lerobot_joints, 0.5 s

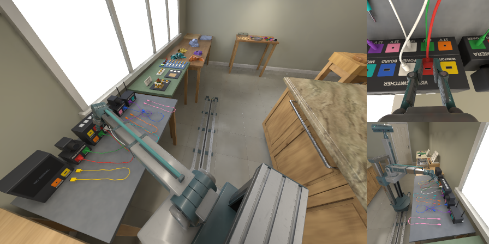R joints -1 92 120 120 14 -65 -28, 851 57 133, 45 22 -87, -44 90 0, 20. Torso joints 655. Base. Camera 7 109 805, 45 -52 -73, -76 -65 0
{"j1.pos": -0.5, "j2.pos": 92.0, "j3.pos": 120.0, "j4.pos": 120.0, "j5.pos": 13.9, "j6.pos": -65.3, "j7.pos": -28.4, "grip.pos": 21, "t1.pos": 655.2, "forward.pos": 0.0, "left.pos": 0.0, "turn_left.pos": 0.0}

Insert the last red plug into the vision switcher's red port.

{"j1.pos": -1.3, "j2.pos": 91.7, "j3.pos": 131.0, "j4.pos": 131.0, "j5.pos": 13.2, "j6.pos": -64.7, "j7.pos": -27.0, "grip.pos": 0, "t1.pos": 655.2, "forward.pos": 0.0, "left.pos": 0.0, "turn_left.pos": 0.0}
